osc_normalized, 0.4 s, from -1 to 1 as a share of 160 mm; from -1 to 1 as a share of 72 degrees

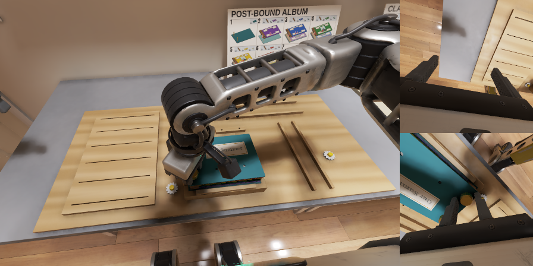R 290 -14 94, 1 0 -100, -81 58 -1, 34. L 434 434 215, 0 0 -100, -1 -100 0, 110. Base. Head -7 52. Camera 115 -9 464, 61 -8 -79, -12 -99 0

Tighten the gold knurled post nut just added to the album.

[0.002, -0.001, 0.000, 0.000, 0.000, 0.189, 0.78, 0.000, 0.000, 0.000, 0.000, 0.000, 0.000, -1.00, 0.000, 0.000, 0.000, 0.000, 0.000]
